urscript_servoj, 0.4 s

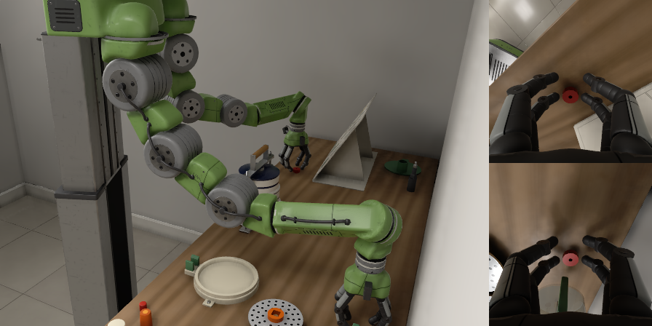R joints 18 29 16 55 137 124 129, 589 -364 24, 0 0 -100, 98 -19 0, 36, tips 18 -26 147, 18 26 147, -18 26 147, -18 -26 147. L joints 36 10 54 30 142 115 -45, 486 495 23, 0 0 -100, 87 49 0, 37, tips 19 27 146, 18 -26 146, -18 -26 146, -18 26 147. Torso joints 735. Base. Camera 357 -1148 724, -4 92 -39, 100 5 3
servoj([0.3179, 0.5068, 0.2771, 0.9602, 2.3843, 2.1658, 2.2555]) # right
rq_move(181) # right
set_thumb([0.018, -0.026, 0.147]) # right
set_index([0.018, 0.026, 0.147]) # right
set_middle([-0.018, 0.026, 0.147]) # right
set_ring([-0.018, -0.026, 0.147]) # right
servoj([0.6334, 0.1683, 0.9373, 0.5320, 2.4743, 2.0068, -0.7877]) # left
rq_move(181) # left
set_thumb([0.019, 0.027, 0.146]) # left
set_index([0.018, -0.026, 0.146]) # left
set_middle([-0.018, -0.026, 0.146]) # left
set_ring([-0.018, 0.026, 0.147]) # left
set_torso([0.735])
set_base([0.000, 0.000, 0.0000])

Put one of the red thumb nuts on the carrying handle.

servoj([0.3179, 0.5129, 0.2588, 0.9534, 2.4041, 2.1330, 2.2752]) # right
rq_move(180) # right
set_thumb([0.018, -0.027, 0.147]) # right
set_index([0.018, 0.027, 0.147]) # right
set_middle([-0.018, 0.027, 0.147]) # right
set_ring([-0.018, -0.027, 0.147]) # right
servoj([0.6331, 0.1691, 0.9176, 0.5370, 2.4869, 1.9837, -0.7747]) # left
rq_move(180) # left
set_thumb([0.019, 0.026, 0.146]) # left
set_index([0.018, -0.026, 0.147]) # left
set_ring([-0.018, 0.026, 0.146]) # left
set_base([0.000, 0.000, -0.0003])
